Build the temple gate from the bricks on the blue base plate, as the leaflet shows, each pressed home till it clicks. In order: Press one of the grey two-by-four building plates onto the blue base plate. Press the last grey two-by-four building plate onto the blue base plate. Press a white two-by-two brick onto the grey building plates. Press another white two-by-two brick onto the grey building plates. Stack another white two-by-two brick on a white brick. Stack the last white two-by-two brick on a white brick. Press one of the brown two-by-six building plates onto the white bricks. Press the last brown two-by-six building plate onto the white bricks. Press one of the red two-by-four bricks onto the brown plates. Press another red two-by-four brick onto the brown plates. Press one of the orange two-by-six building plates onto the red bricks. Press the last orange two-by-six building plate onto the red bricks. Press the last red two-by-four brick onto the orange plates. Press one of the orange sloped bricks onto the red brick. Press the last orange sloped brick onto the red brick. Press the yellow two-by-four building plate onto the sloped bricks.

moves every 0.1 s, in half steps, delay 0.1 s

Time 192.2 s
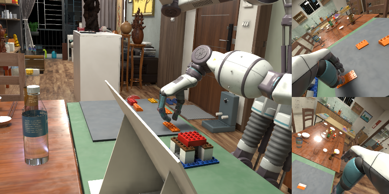C515 R473474570500600501402501481119t521486652i530630654m506630655e531474671 L526588512501600501594498535011t522458653i533426655m509426654e628544435

L506506494
L501510499
L500518500
L500520500
L500518500
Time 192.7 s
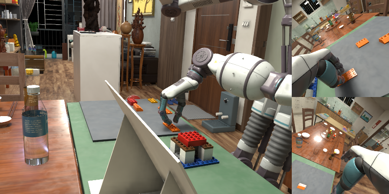C515 R473474570500600501402501481119t521486652i530630654m506630655e531474671 L527591511502600501594498535011t522458653i533426655m509426654e629544435

L500514500
L500510500
L500508500
hold
hold
Lt500498500i500503500m500502500
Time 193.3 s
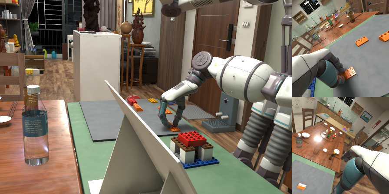C515 R473474570500600501402501481119t521486652i530630654m506630655e531474671 L527594511501600501594498535011t521458653i533426655m509426654e630544435

Lt500494500i500507500m500505500
Lm500505500
Lt500494500i500502499m500502500
Lt500494499m500500499
Lt501494498i500505498m500504498
